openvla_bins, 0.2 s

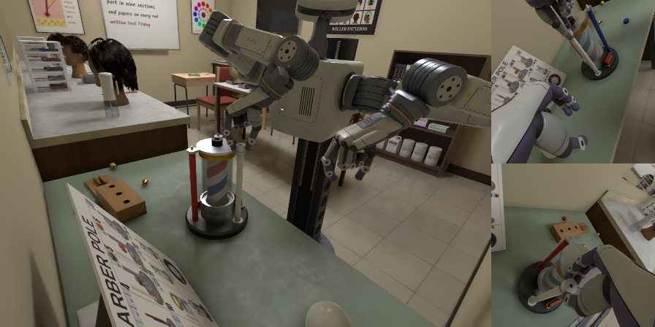R -11 -45 604, -5 90 43, -97 -15 20, 17, tips 14 30 124, 24 62 126, 6 62 125, -10 42 56, -22 42 51. L 216 21 542, -4 90 44, 100 5 0, 41, tips 14 -19 125, 24 -74 125, 6 -74 125, -10 -41 66, -21 -39 60. Base. Camera 470, 5 -90 -44

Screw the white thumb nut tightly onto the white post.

128 128 128 125 171 148 5 128 128 128 128 128 128 128 128 128 128 128 128 128 128 128 128 128 128 128 128 128 108 128 128 128 128 128 128 128 128 128 128 128 128 128 128 128 128 128 128
